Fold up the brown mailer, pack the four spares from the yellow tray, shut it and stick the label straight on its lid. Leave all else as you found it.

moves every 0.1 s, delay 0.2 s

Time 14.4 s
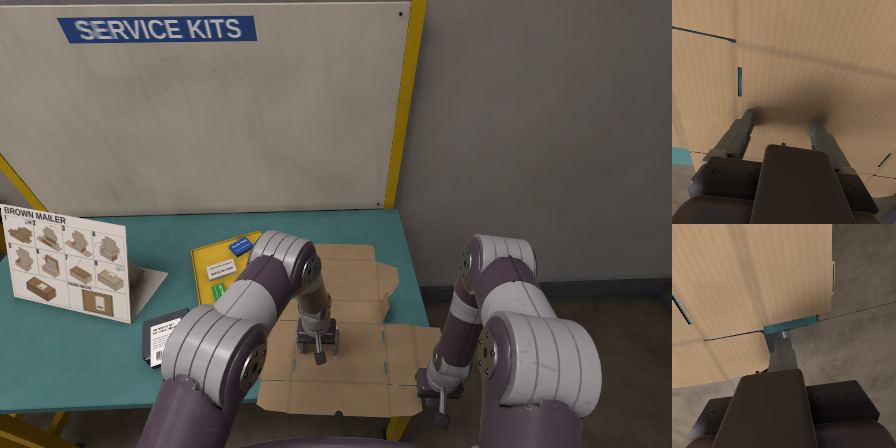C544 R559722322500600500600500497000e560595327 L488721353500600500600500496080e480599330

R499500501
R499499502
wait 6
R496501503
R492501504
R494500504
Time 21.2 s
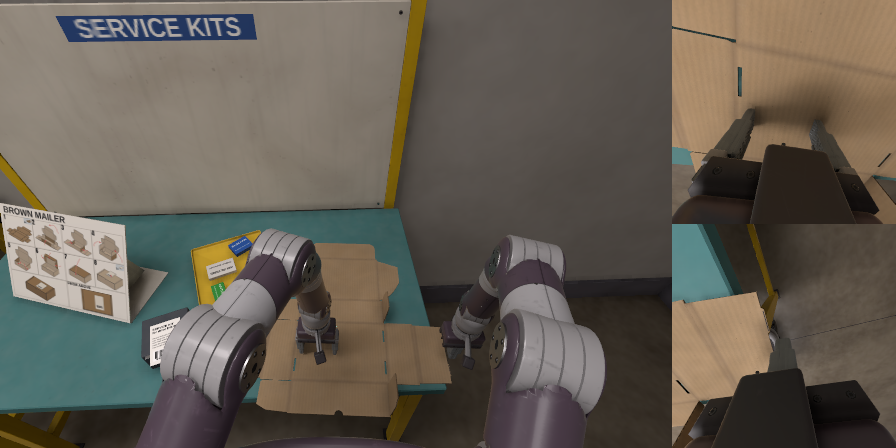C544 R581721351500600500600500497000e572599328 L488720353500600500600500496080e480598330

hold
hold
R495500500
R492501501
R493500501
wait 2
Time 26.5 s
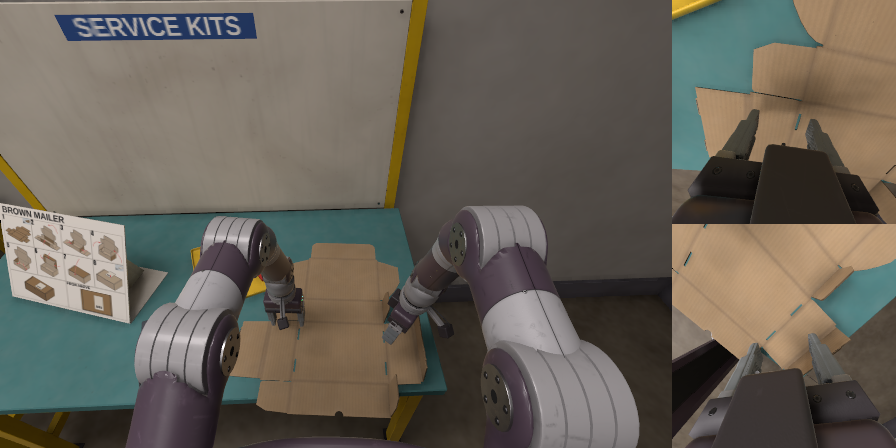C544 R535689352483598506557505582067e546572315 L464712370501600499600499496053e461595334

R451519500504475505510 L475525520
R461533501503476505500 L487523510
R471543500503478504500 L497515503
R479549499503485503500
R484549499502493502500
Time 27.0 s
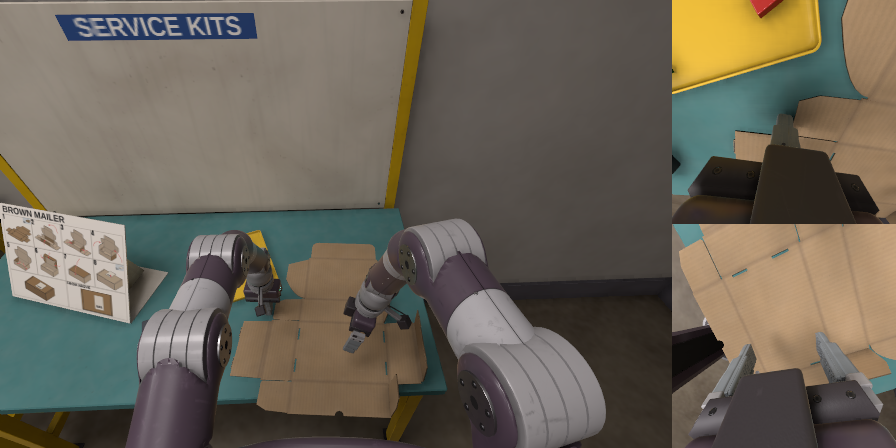C544 R508700353475597501514502599087e531587318 L450721381501600499600499496000e451609337

R491536499
R498521500501500501500
R501513500
R501511499
R500507499
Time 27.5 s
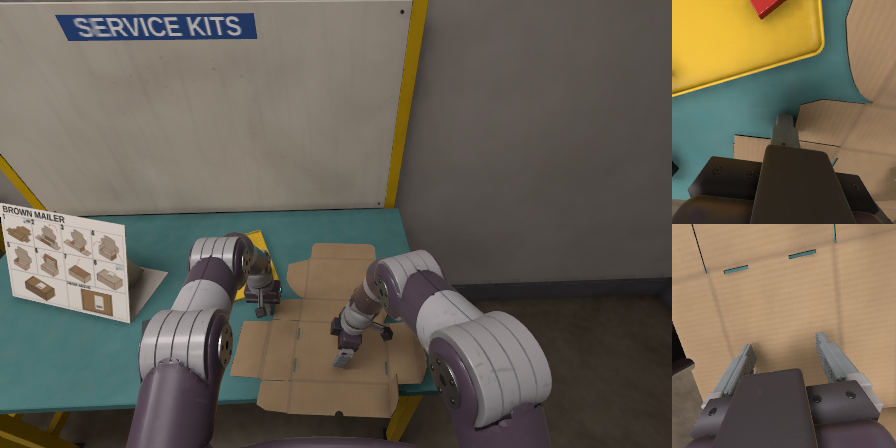C544 R502717353473596500503501600087e528601321 L450721381500600500600500496000e451609338

R501507499
hold
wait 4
R501508499 L506502500
L510501500
L509501500
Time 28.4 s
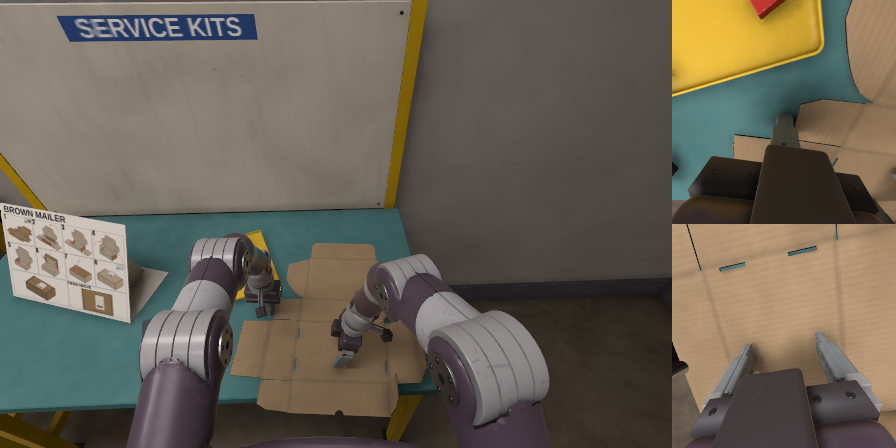C544 R502719354473596502503499600086e528603322 L450721382500600501600500496000e451610339

R501509500
R500509499
hold
L503500500
L504497500
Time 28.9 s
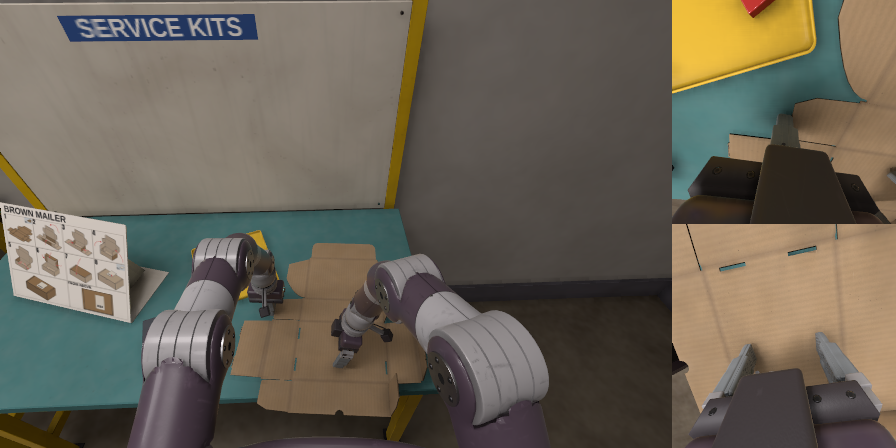C544 R503719354473596502503499600086e528603322 L452721382500600500600500497000e453610339

L504494500
L504491500
L505489500
L505488500
L505486499
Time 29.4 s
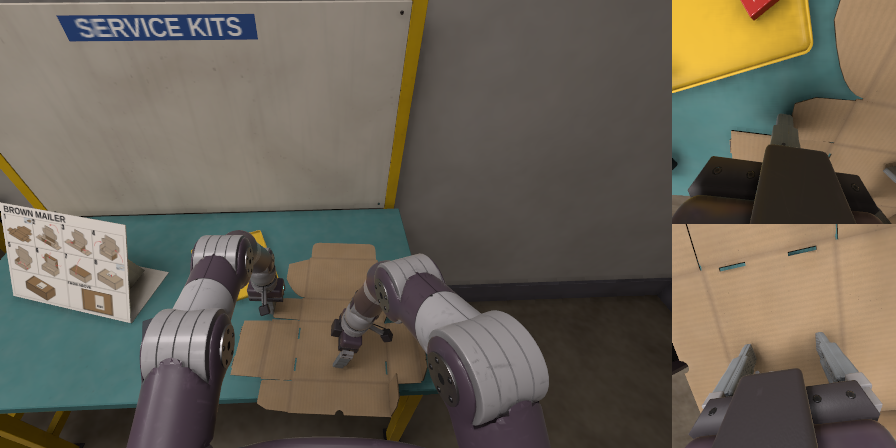C544 R503719354473596502503499600087e528603322 L452719382500600500600500497000e453608338

L508486499
L509486499
L511486499
L513487499
L516489499
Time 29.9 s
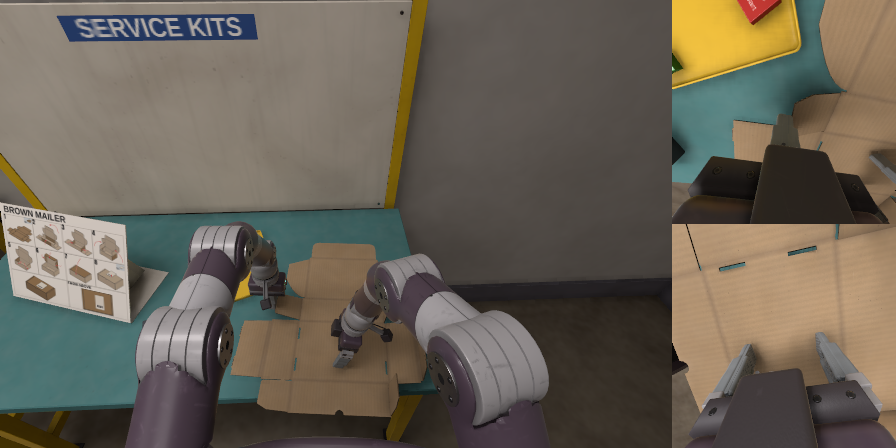C544 R503719354473596502503499600087e528603322 L454711382500600501600500497000e454602338

L519492499
L525494499
L531496498
L535498499
L537500499
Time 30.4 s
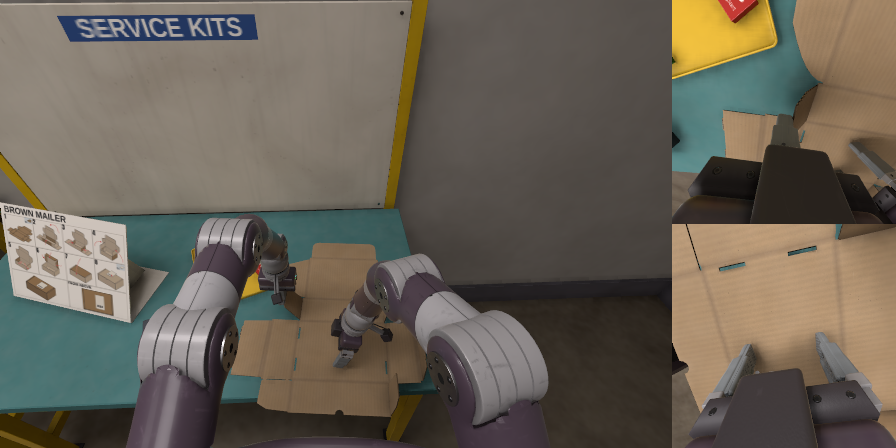C544 R502719354473596502503499600087e528603322 L465706382500600500600500496000e461596336

L536509499
L532517499
L524524500
L517527500500500500500
L509523500
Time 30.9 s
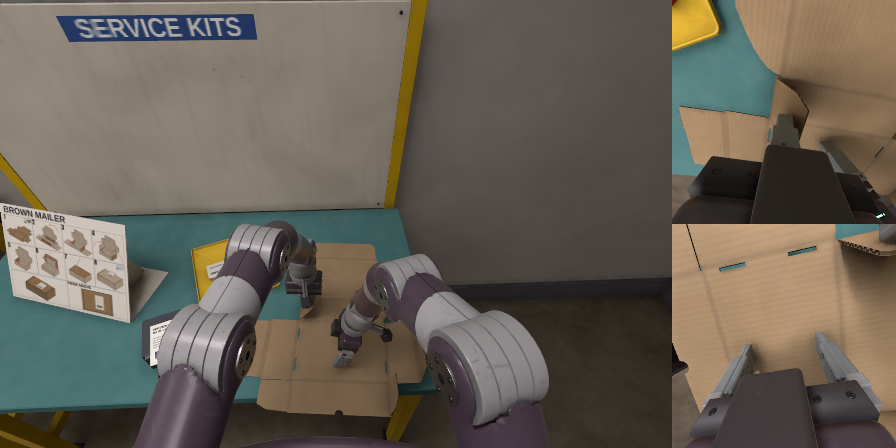C544 R502719354473596502503499600087e528603322 L481711381500600500600500496000e471603336

L504516500
hold
L498499500
L487483501
L474469501
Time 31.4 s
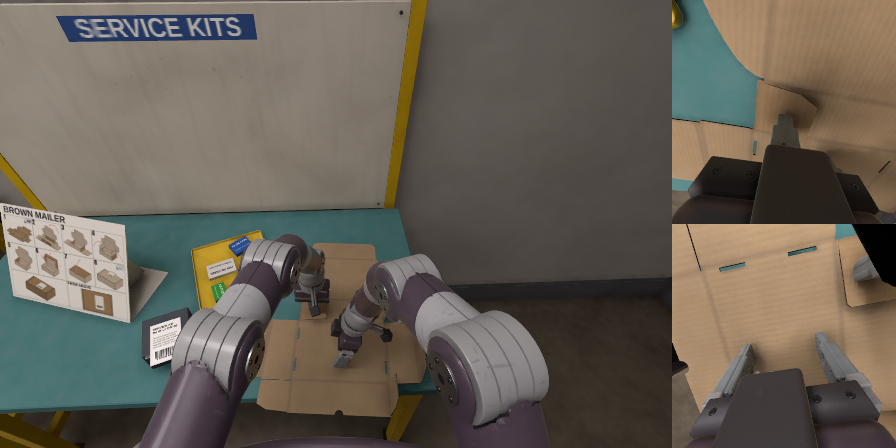C544 R502719354473596502503499600087e528603322 L484718381500600500600500497000e473609336

L461471502
L454483500
L454495488
L460501474
L470502462
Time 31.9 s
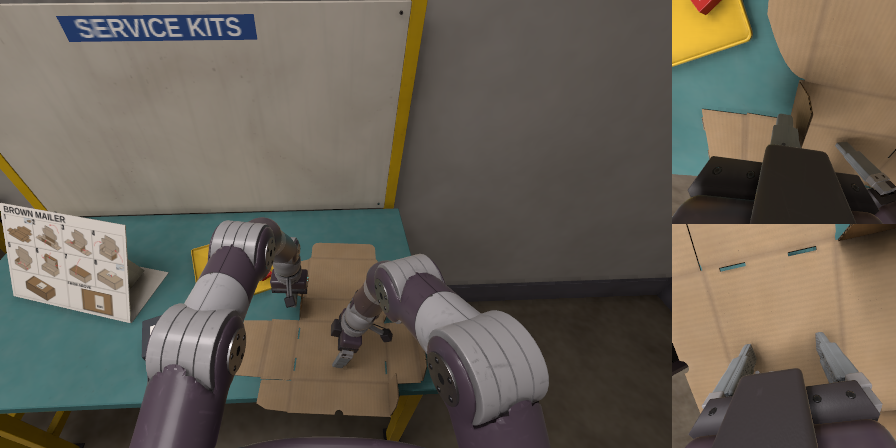C544 R502719354473596502503499600087e528603322 L467708381500600501600500497000e464598336

L477501454
L480501450
Re500508500 L481502449e486483492
L483503449
L486505449499500500500
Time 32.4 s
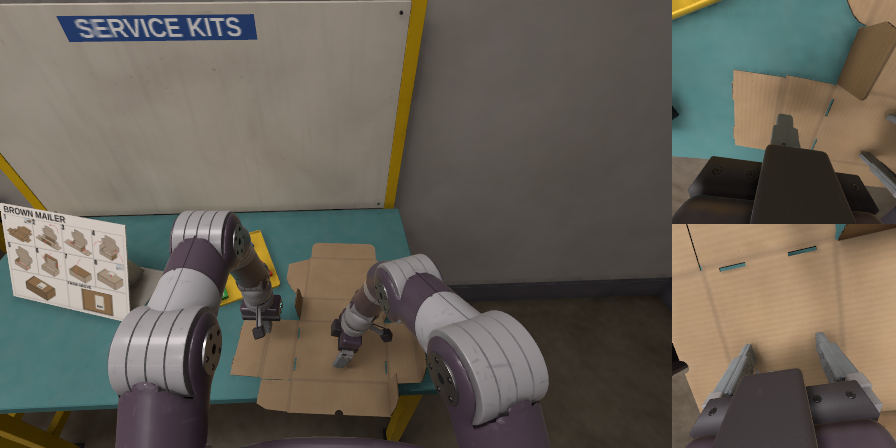C544 R502719354473596502503499600087e528603322 L453709359500600501600500497000e454588332

L490507448
L494510449
L498520457
L500529468
L501525482
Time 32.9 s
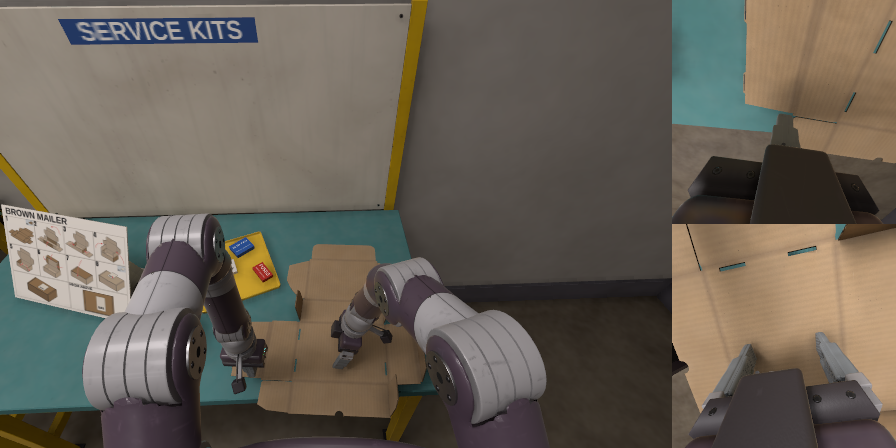C544 R502720354473596502503499600087e528605322 L447716331500600500600500496000e447589329

L501515493
L501506500
L501502501
hold
hold
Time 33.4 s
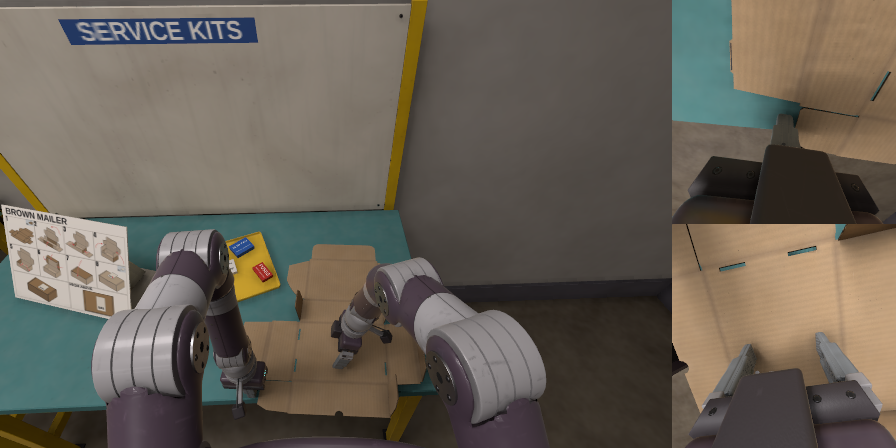C544 R502720354473596502503499600087e528605322 L447723326500600500600500497000e447596330

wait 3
L506501501
L511500502
L510500502
R501500501500500500500 L501500501500500500510
L501500501500500500505
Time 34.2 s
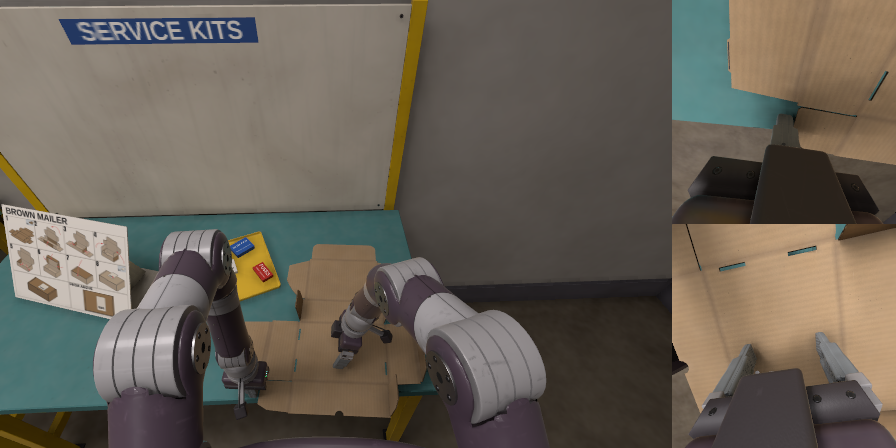C544 R502720354473596502503499600087e528605322 L448723326500600500600500497000e448596330

hold
hold
hold
R500505498 L501498500
R501509498 L501497502
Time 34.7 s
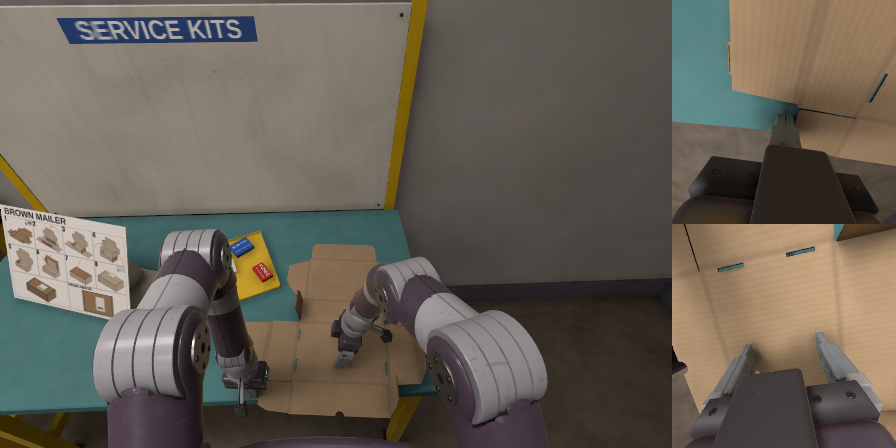C544 R502720354473596502503499600087e528604321 L448723325500600500600500497000e448596329

hold
R501509498
L501501501
L503502500
L504501500
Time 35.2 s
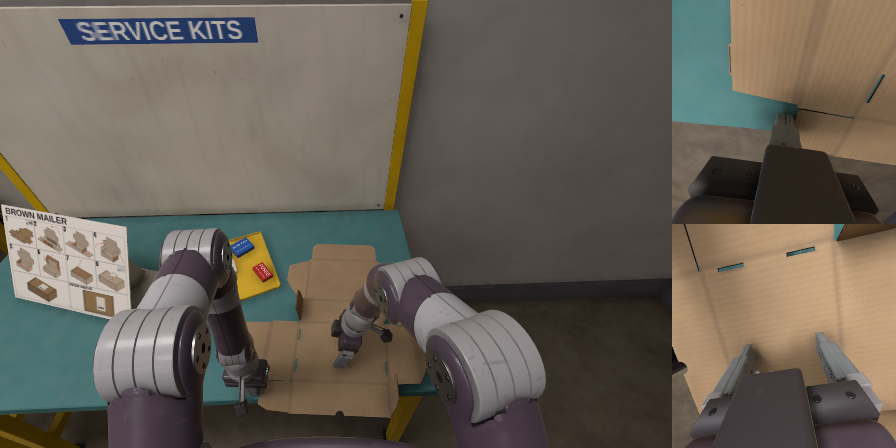C544 R503720355473596502503499600087e528605322 L448722327500600500600500497000e448595329

L504500500
L504500500
L504500500
hold
hold
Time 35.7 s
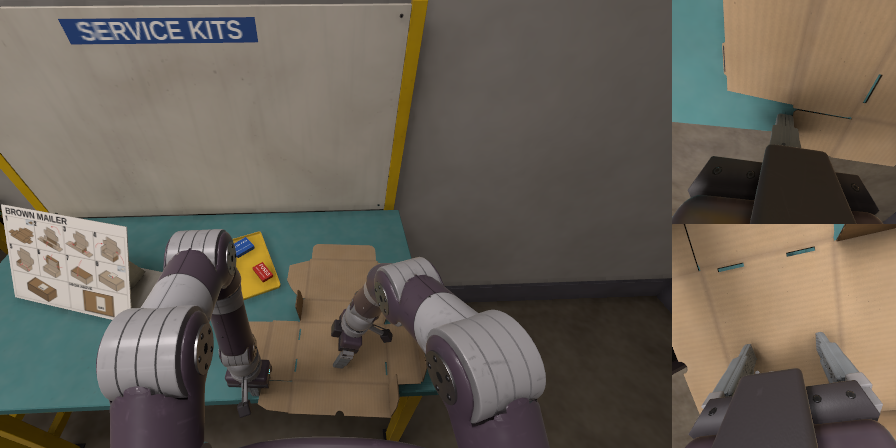C544 R503720355473596502503499600087e528605322 L450723327500600500600500497000e450596330

R500509498 L503497500
L504494499
L504491499
L504490499
L505488499
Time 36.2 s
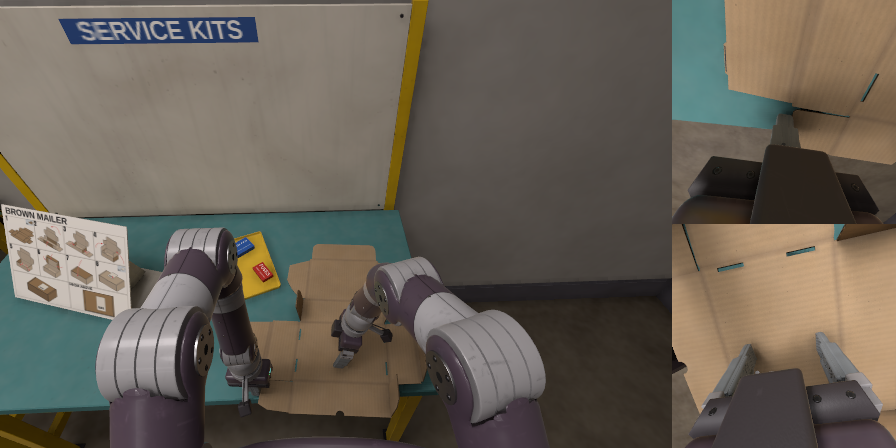C544 R503720355474596502503499600087e528605322 L450721326499600500600501497000e451595329

L505487499
L507486499
L508486499
L510486499
L512487499
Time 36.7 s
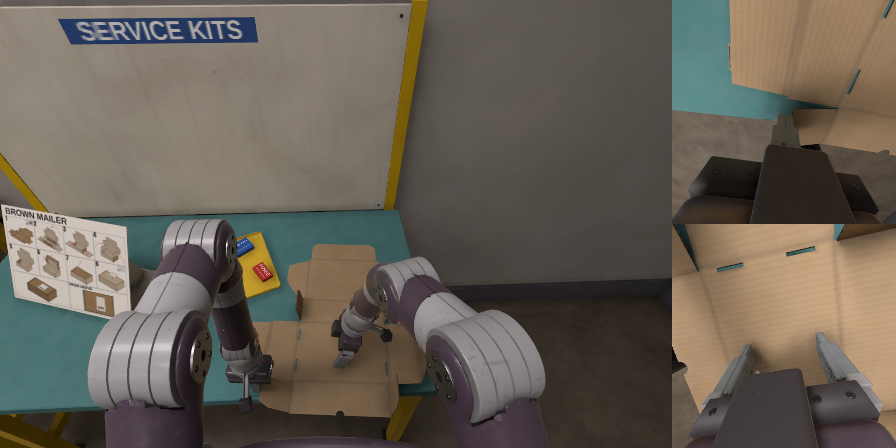C544 R503720355474596502503499600087e528605322 L452715326499600501600501497000e452588328

L515489499
L518491499
L523493499
L529496499
L533497499
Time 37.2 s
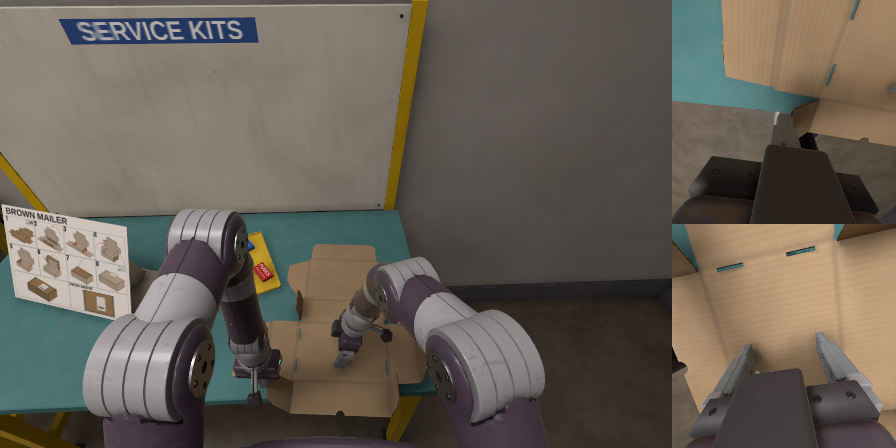C544 R503720355474596502503499600087e528605323 L459708326499600500600501497000e458581325

L536500499
L535509499
L531517500
L523525500
L516528500
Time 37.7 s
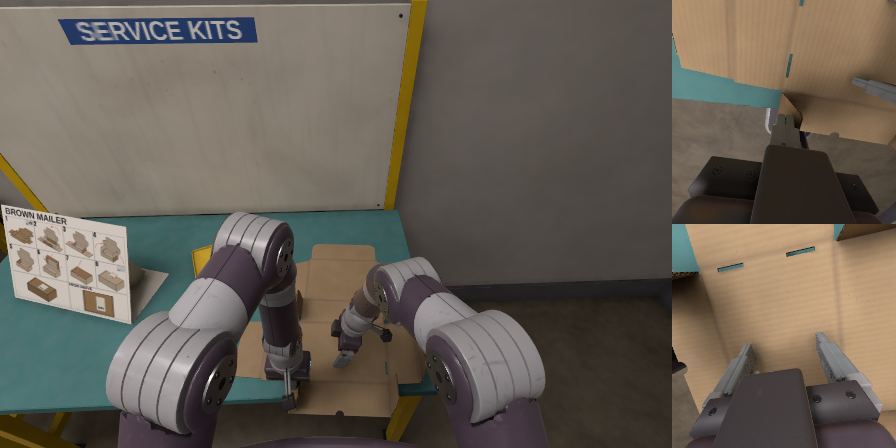C544 R502720355473596502503499600087e528605322 L477711325500600500600500497000e476584322

L509523500
L504514500
L501507500
L497500500
L487483500
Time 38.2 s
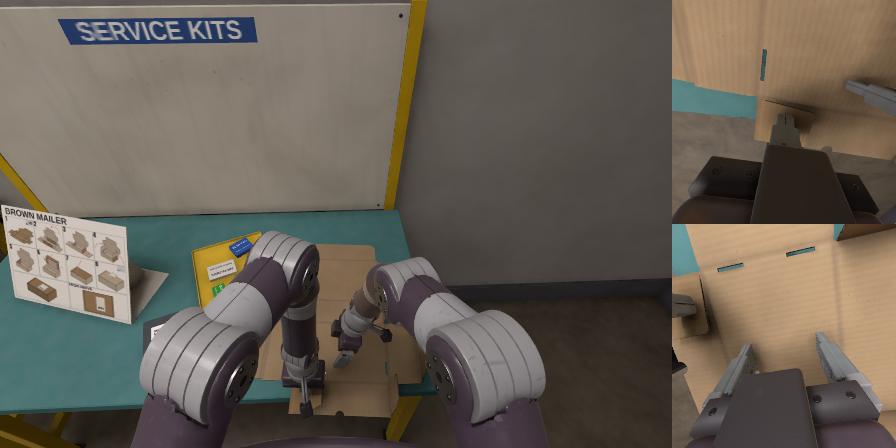C544 R502720355473596502503499600087e528605322 L482720325500600500600500497000e481593324

L476469501
L463472501
L455484503
L452495509
L453502516
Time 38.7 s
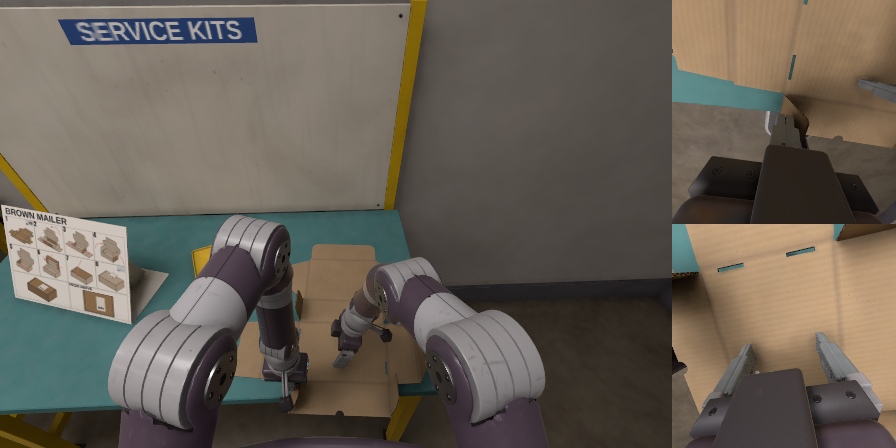C544 R502720355473596502503499600087e528605322 L471710326501600500600499497000e472584324

L457505525
L460506532
L462506534
L462506535500500500500
L461505536
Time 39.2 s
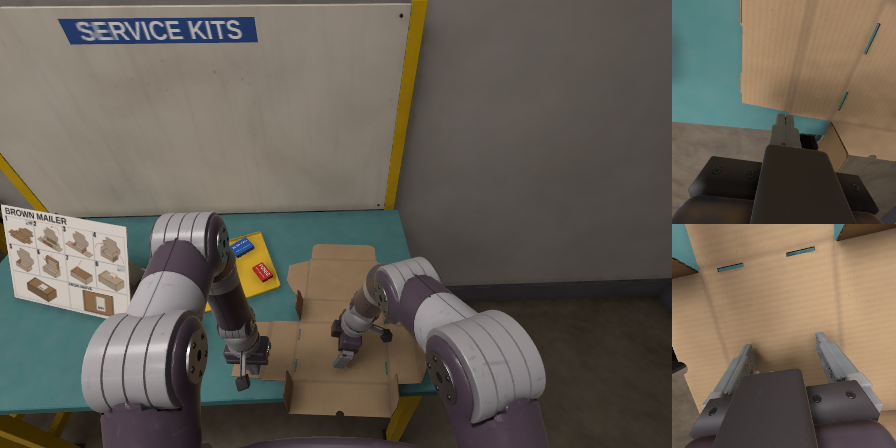C544 R503720355473596502503499600087e528605322 L448712337500600500600500497000e450585327

L462507535
L468517529
L477527522
L488524513
L497514505
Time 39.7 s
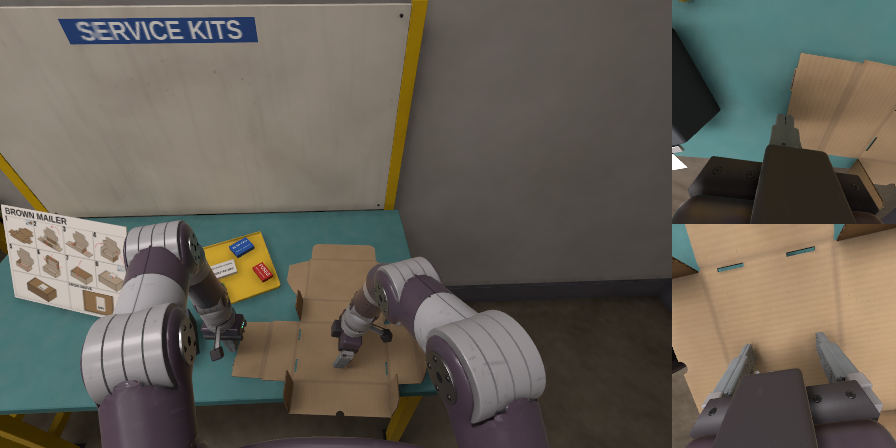C544 R503720354473596502503499600087e528605322 L430718353501600499600499497000e436593330

L501506501
hold
hold
hold
hold
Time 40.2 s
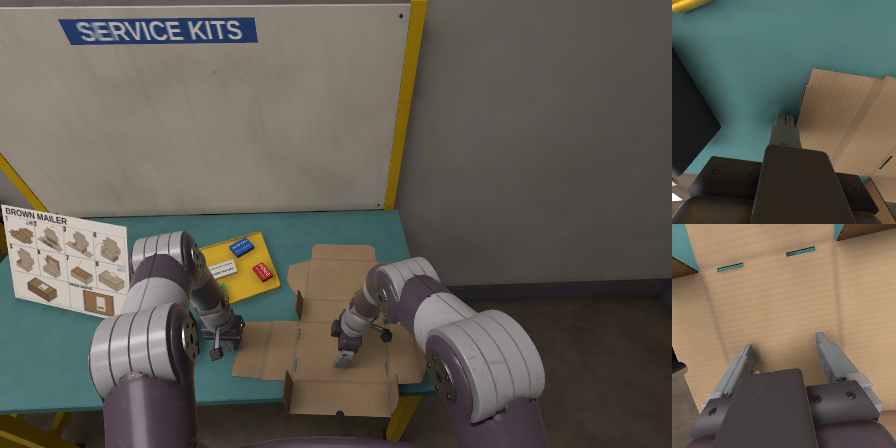C544 R503720355473596502503499600087e528605322 L427723356500600500600500497000e434600332

hold
L502500499
L504499498
L508500498
L509500499
L507500500
hold
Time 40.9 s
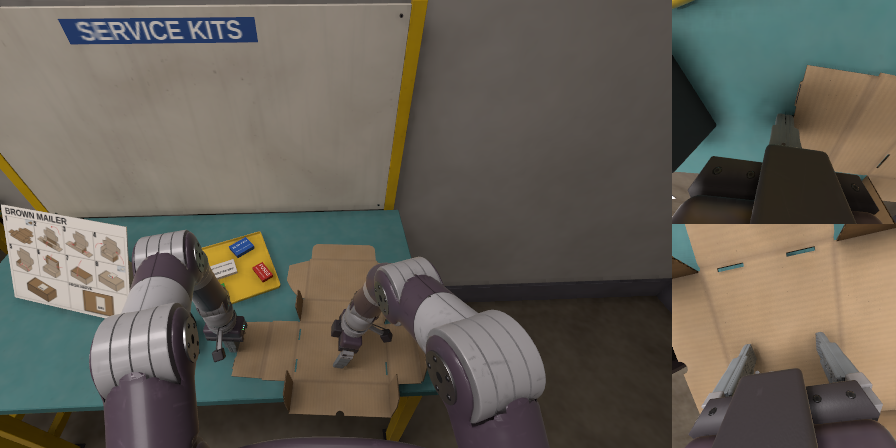C544 R503720355473596502503499600087e528605322 L430723355500600500600500497000e436600332

hold
L504497500
L504494500
L505492500
L505490500
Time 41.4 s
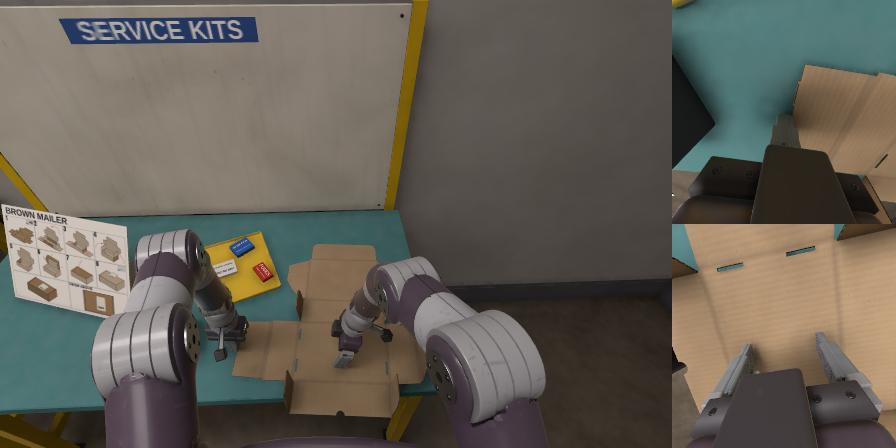C544 R503720355474596502503499600087e528604322 L430722355499600500600501497000e437599332

L506488499
L507487499
L509487499
L510487499
L512487499
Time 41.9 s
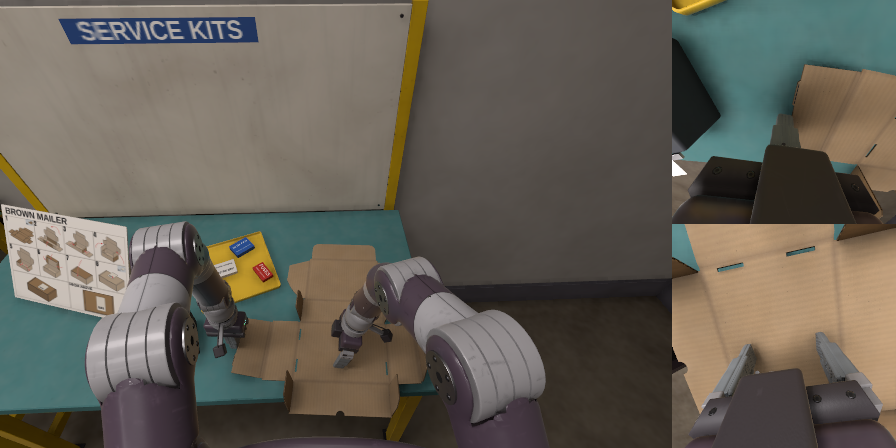C544 R503720355474596502503499600087e528605322 L431716355499600500600501497000e438594331

L514488499
L517489499
L520491499
L523494499
L527495498
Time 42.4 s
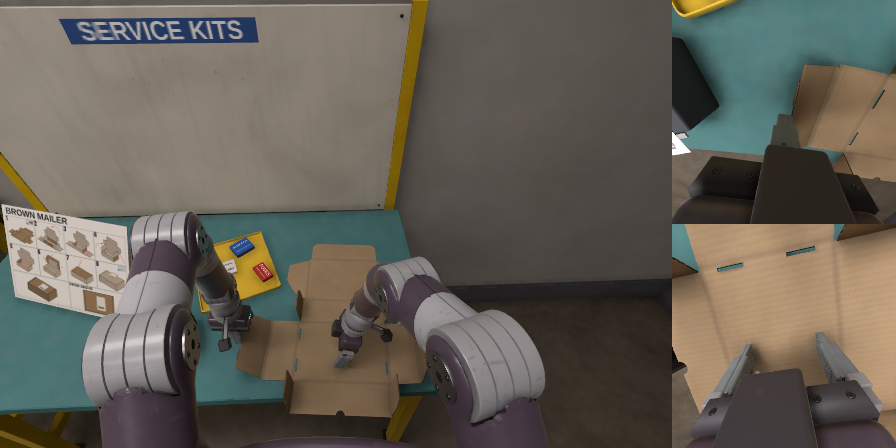C544 R503720355474596502503499600087e529605323 L436709355499600500600501497000e441587330

L532487498
L535476498
L536473498
L536476498
L536482499
